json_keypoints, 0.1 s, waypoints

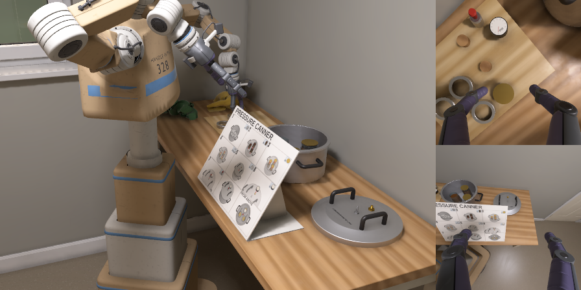R 344 -338 467, 62 26 -74, 47 -88 9, 126, tips 0 -74 146, 0 74 147. L 291 442 115, 21 -4 -98, -17 -99 0, 74, tips 0 46 146, 0 -45 147. Base. Camera 478 -1450 801, -13 91 -40, 99 15 1
{"right": {"points": [270.4, -369.2, 555.9, 309.5, -273.9, 460.4, 378.9, -401.9, 472.9], "thumb": [0.0, -74.4, 146.1], "index": [0.0, 73.6, 146.7]}, "left": {"points": [265.9, 446.2, 232.4, 283.6, 395.2, 115.4, 299.2, 487.8, 115.1], "thumb": [0.0, 45.6, 146.2], "index": [0.0, -44.8, 146.8]}, "base": [0.0, 0.0, 0.000]}

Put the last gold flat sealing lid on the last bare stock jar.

{"right": {"points": [270.4, -369.9, 554.8, 309.8, -274.6, 459.4, 379.1, -402.6, 472.0]}, "left": {"points": [240.8, 469.2, 198.3, 257.3, 420.2, 80.0, 267.1, 514.6, 80.4], "thumb": [0.0, 45.5, 146.2], "index": [0.0, -45.2, 146.8]}}
